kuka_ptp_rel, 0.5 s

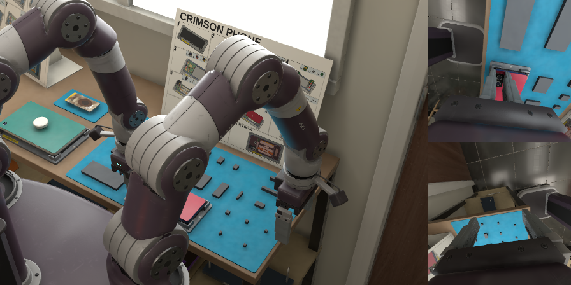R joints 18 18 31 102 0 29 -108, 396 -301 102, 1 0 -100, -100 1 -1, 94. L joints -22 20 38 107 1 14 -70, 348 69 41, 0 0 -100, 100 -3 0, 18. Torso joints 716. Base. Camera -397 -586 1066, 63 38 -67, 52 -85 1

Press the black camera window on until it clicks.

R: GRIP(94.0)
L: PTP_REL {A1 0.00, A2 -0.14, A3 -0.19, A4 0.02, A5 -0.34, A6 0.41, A7 0.35}
L: GRIP(24.5)
